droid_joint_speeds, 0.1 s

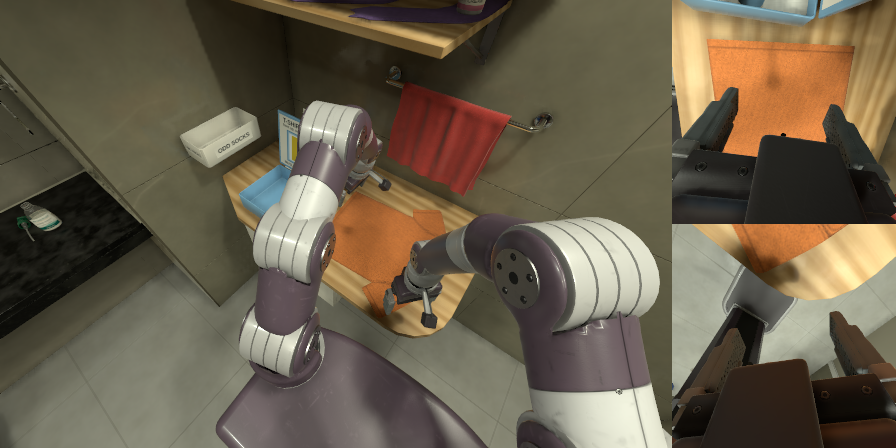R joints -42 23 23 107 0 27 -4, 323 49 1025, 0 0 -100, 73 -68 0, 94. L joints 14 33 18 84 -22 35 86, 529 360 1070, 15 26 -95, 98 -13 12, 94. Torso joints 822. Base. Head 35 52. Camera 4 45 1690, 50 35 -79, 57 -82 0

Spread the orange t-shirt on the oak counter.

[-0.07, 0.01, -0.01, -0.02, -0.02, 0.02, -0.51, 0.00, 0.10, -0.18, 0.18, 0.29, -0.09, -0.22, 0.12, 0.00, 0.000, 0.000, 0.000, 0.00, 0.00, 0.00]
